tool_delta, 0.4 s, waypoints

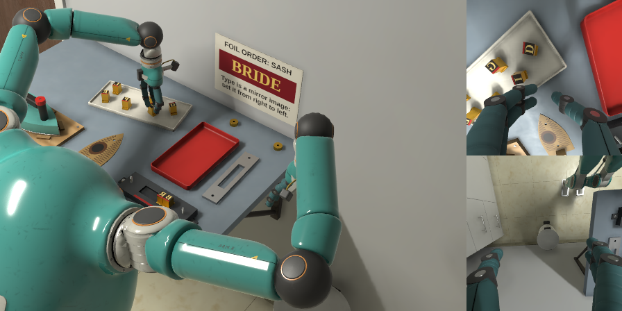R 174 986 870, 0 100 0, -80 0 61, 126, tips 0 -75 146, 12 74 147, -12 74 147. L -200 1127 1406, -1 100 -2, 45 -1 -89, 22, tips 0 20 146, 12 -19 147, -12 -19 147. Base. Camera 1207, 2 68 73, 100 -3 0

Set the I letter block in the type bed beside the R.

R500500501500500500500 L518448518501501517499t500500500i500500500m500499499 B500500500
